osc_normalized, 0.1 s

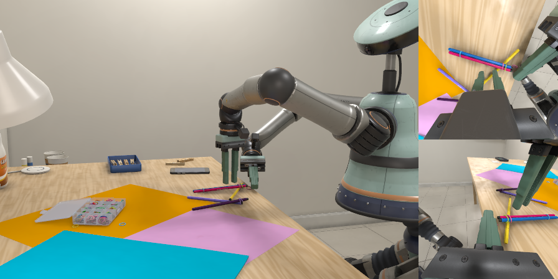R 378 203 20, -45 82 -35, 88 47 -2, 0. L 432 264 44, 0 0 -100, -48 -88 0, 19. Camera -229 1531 417, 49 -85 -17, -87 -50 0

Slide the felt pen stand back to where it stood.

[0.000, 0.000, 0.000, 0.000, 0.000, 0.000, 1.00, -0.015, -0.003, -0.003, 0.004, 0.005, -0.111, 0.53]
